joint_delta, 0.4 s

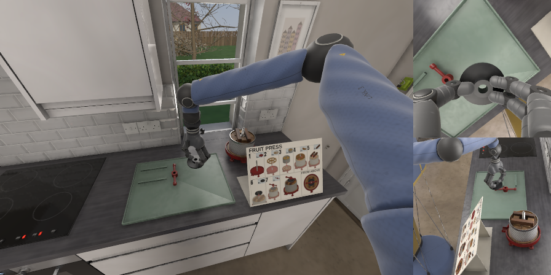R joints 109 14 -112 102 -71 15 -57, 712 46 1072, -2 -2 -100, -59 -81 3, 25, tips 0 -25 158, 15 23 160, -15 23 161. Torso joints 793. Base. Camera 147 -5 1625, 81 -1 -58, -1 -100 0

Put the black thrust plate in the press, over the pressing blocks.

R542561460454492539282485t500515492i500486494m500486493 B500500500
